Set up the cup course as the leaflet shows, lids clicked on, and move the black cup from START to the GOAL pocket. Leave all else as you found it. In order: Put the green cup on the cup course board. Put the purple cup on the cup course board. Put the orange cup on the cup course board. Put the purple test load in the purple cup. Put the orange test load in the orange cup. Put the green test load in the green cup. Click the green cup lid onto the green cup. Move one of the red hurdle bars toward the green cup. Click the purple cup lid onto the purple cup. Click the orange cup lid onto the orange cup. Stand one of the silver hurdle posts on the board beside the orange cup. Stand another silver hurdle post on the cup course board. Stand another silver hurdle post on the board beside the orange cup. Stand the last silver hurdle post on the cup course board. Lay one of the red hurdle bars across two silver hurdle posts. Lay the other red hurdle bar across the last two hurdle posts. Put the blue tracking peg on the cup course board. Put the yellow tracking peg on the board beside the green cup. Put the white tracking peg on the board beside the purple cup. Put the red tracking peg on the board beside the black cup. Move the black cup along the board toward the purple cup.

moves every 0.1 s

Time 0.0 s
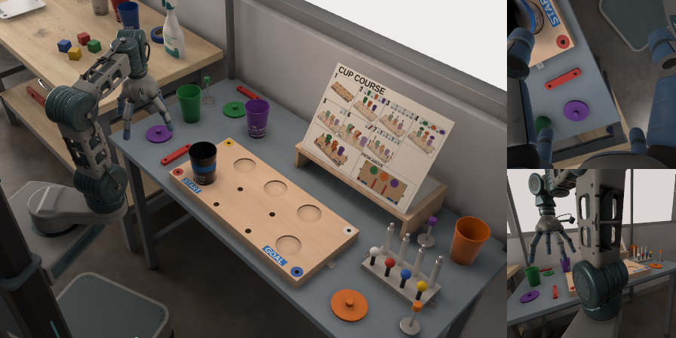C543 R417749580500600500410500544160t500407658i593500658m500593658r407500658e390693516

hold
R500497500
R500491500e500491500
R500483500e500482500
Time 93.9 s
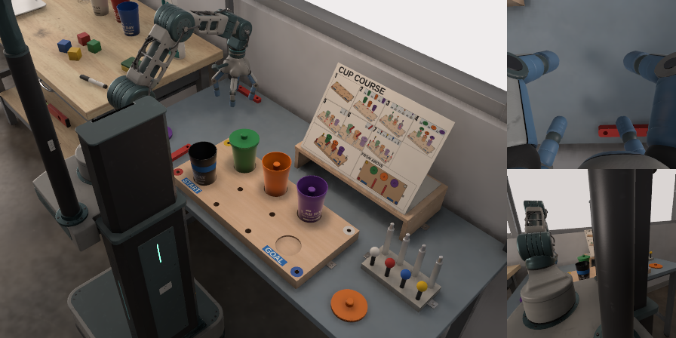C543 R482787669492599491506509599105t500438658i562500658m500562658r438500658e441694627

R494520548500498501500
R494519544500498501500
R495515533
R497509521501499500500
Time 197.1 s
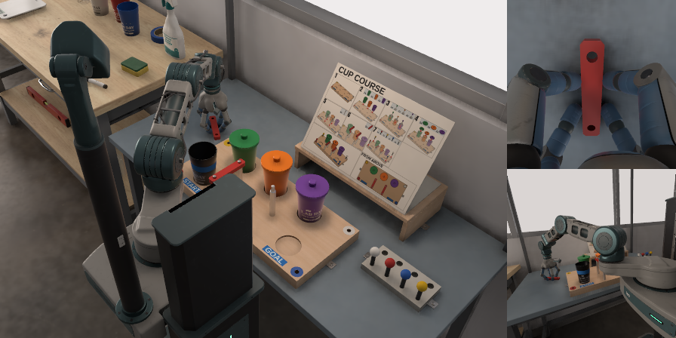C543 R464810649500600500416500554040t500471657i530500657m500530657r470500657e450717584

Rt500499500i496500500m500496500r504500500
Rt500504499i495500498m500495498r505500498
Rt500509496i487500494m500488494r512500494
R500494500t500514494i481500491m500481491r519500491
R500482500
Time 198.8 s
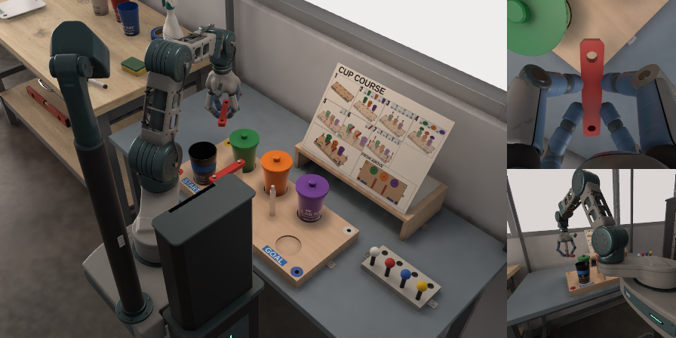C543 R477765609500600501438499579033t500474656i527500656m500527656r474500656e447679549

R519490446498513500500
R519492446498513500500
R519493446499513500500
R519493446499513500500
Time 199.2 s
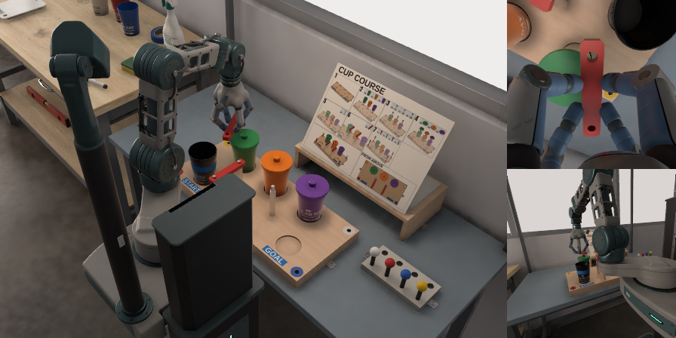C543 R485761586500600501454499589033t500474656i527500656m500527656r474500656e443674533

R519493446499512500500i481500491m501481491r515500493e487496475
R519493447499512500500
R518493446499513500500
R519493446499513501500
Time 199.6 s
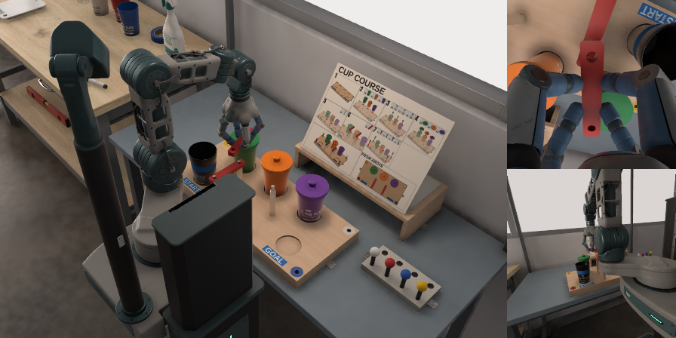C543 R492758564500600501471499596033t500474656i527500656m500527656r474500656e437672523

R519495447499513501500
R519497447498512500500
R519499446498512500500
R519502446499513500500
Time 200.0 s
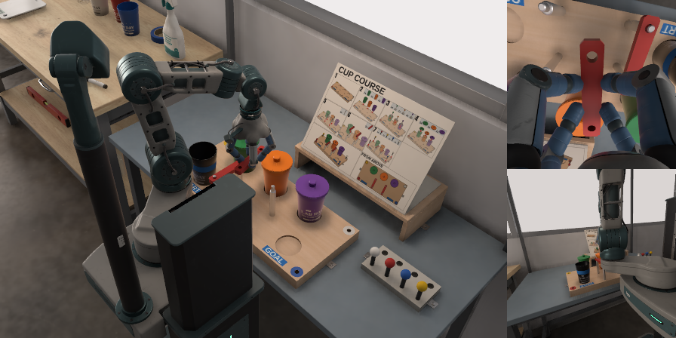C543 R500757541500600501489499599033t500474656i527500656m500527656r474500656e434673519

R518508450499512500500
R516514456499511500500t500510496i481501491m501481491
R512519468499508500500i481501491m501481491r515501493
R507520481499504500500i481501491m501481491r515501494
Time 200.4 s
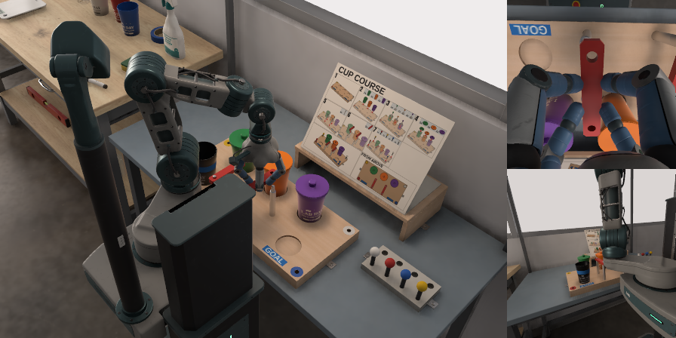C543 R506764524499600501503499600033t500474656i527500656m500527656r474500656e438674521

R502515492499502499500i481501491m501481491r515501494
R500507498i481501491m502481491r515501494
Ri481501491m502481491r515501493
Ri481501491m502481491r515501493
Ri481501491m502481491r515501493
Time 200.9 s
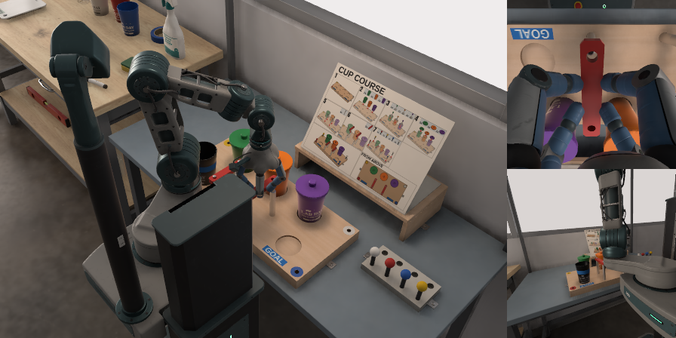C543 R506767523500600500504500600033t500474656i527500656m500527656r474500656e439673521

R500500500i481501491m502481491r514501493
R501502500i481501491m502481491r515501493
R502504499500499500500i481501491m502481491r515501493
R501505499i481501491m502481491r515501494
R500506499i481501491m502481491r515501494
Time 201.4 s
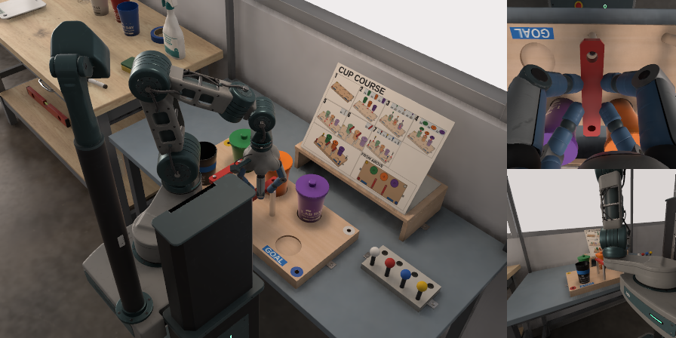C543 R506768523500600500503500600033t500474656i527500656m500527656r474500656e440673521

R500506500i481501491m502481491r515501493
R500505500i481501491m502481491r515501493
R500505500i481501491m502481491r514501493
R500506500i481501491m502481491r514501494
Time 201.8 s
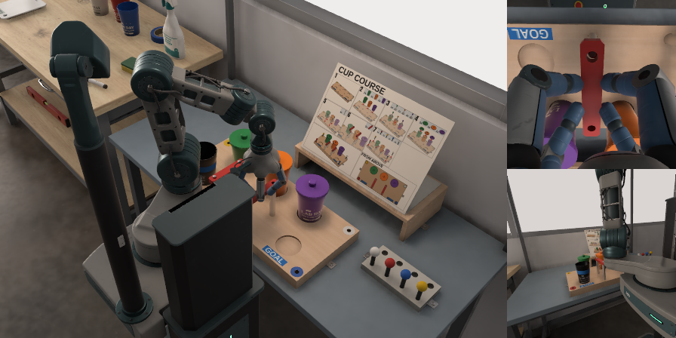C543 R506771523500600500503500600033t500474656i527500656m500527656r475500656e442673521

R500506500i481501491m502481491r514501494
R500505500i481501491m502481491r514501494e504498504
R500505500i481501491m502481491r515501493e504498505
R499506500i481501491m503481491r515501493
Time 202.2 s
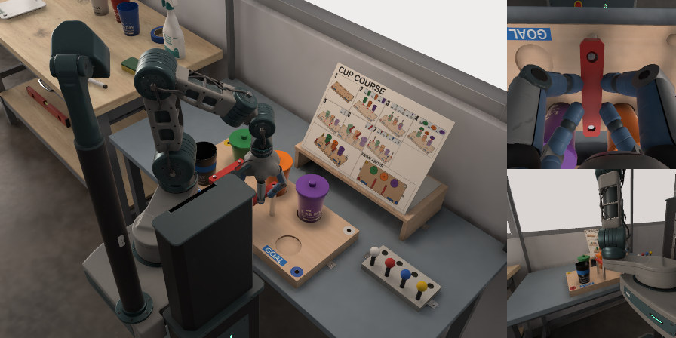C543 R506773523500600500503500600033t500474656i527500656m500527656r474500656e444672522

R500506500i481501491m503481491r515501493
Ri481501491m503481491r515501493
Ri481501491m503481491r515501494
R500500500i481501491m503481491r515501494
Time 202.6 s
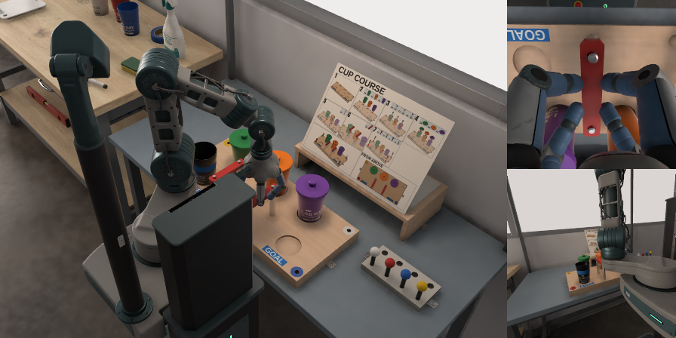C543 R506775523500600500503500600033t500474656i527500656m500527656r474500656e444672522

Ri481501491m503481491r515501493
Ri481501491m503481491r514502493
Rt500506498i487501495m502488495r509501496
Rt500502499i497500499m500497499r502500499
Rt500499500i501500500m500501500r499500500
Rt500497500i503500500m500503500r497500500
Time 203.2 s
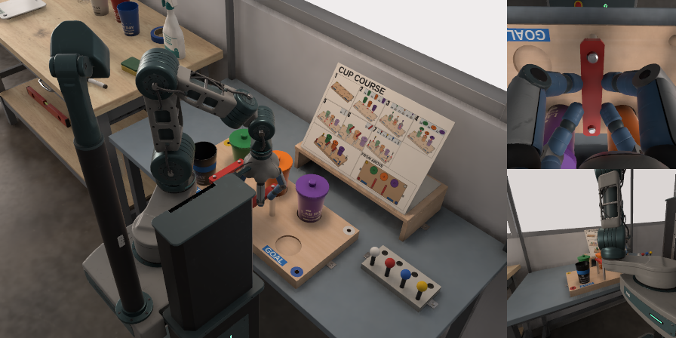C543 R506775523500600500503500600036t500473656i529500657m500528657r473500656e444672522

Rt500493500i506500500m500506500r493500500
Rt500491501i508500500m500508500r491500501
Rt500492501i508500500m500508500r491500501
Rt500496501i504500501m500504501r496500501
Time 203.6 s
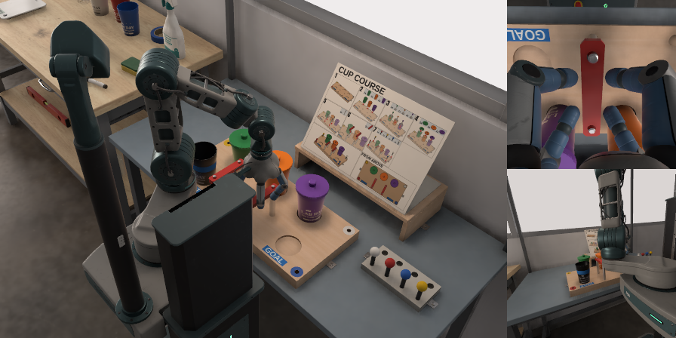C543 R506775523500600500503500600053t500464657i536500657m500536657r464500657e444672522

Ri501500501
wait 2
R500489500t500502500i497500500m500498500r502500500
R502478499t500504500i495500500m500495500r505500500
R508475495t500504500i495500500m500495500
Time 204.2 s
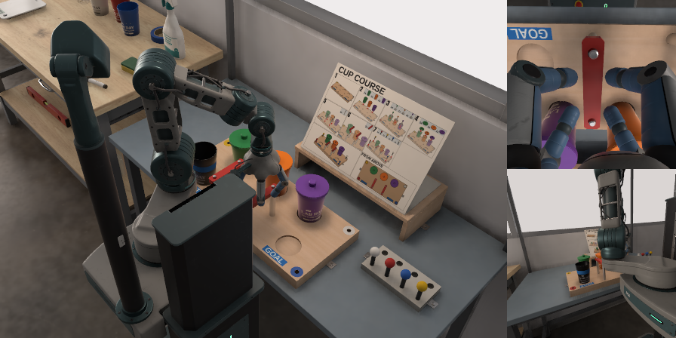C543 R506771523501600500503500600051t500465657i535500658m500535658r465500657e442672522

R517477490t500504500i496500500m500495500r504500500
R531485484500500501500t500503499i494500498m500495498r505500498
R541493478t500502500i499500500m500498500r501500500
R546502474t500503499i493500498m500493498r506500498
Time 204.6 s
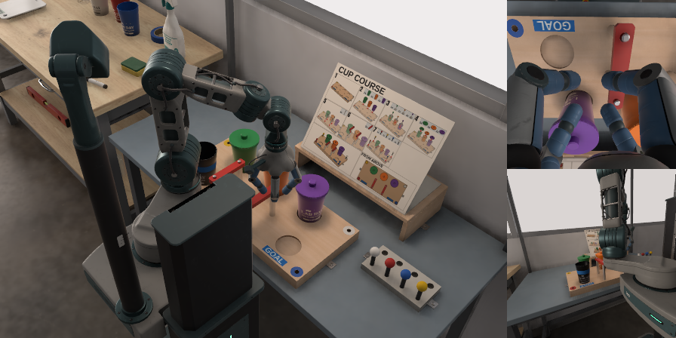C543 R518764516500600500503500600041t500469657i529500657m500530657r470500656e451672521

R547507474t500498501i501500501m500501501r498500501
R547510474t500502500i495500499m500495499r505500499
R548511474t500499501i503500501m500503501r498500501
R548512474
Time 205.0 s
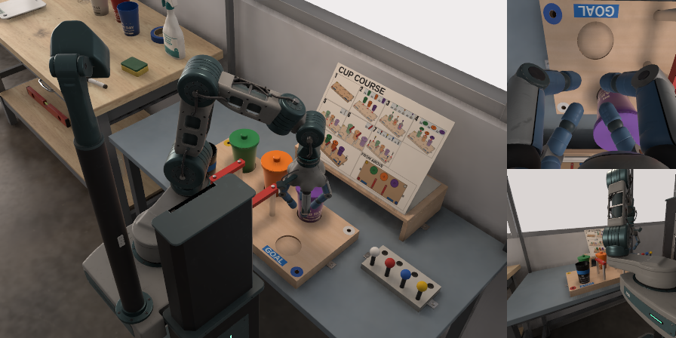C543 R538767505499600500503500600037t500470657i527500657m500527657r473500656e473674516

R547512474r497500501
R547512474
R547512474
R547512474
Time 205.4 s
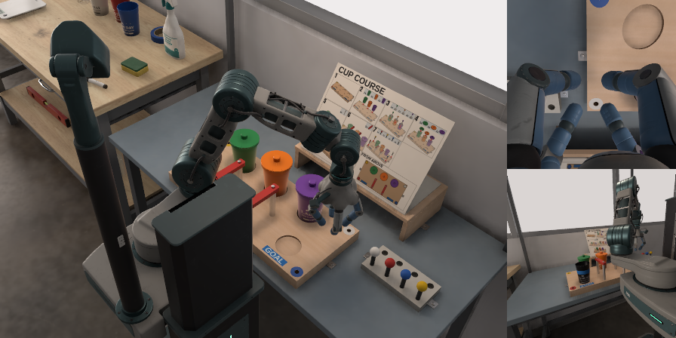C543 R558772494499600500503500600041t500470657i530500657m500530657r470500657e493680508

R547512474
R548512474
R548512474
R547512475
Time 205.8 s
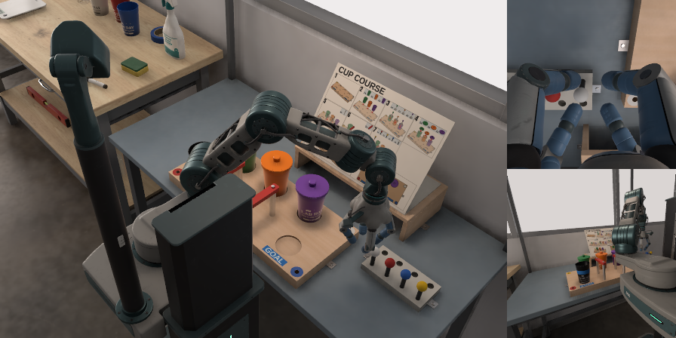C543 R578778482499600500503500600041t500470657i530500657m500530657r470500657e512689499

R547511475
R547511475
R544511476
R535509481
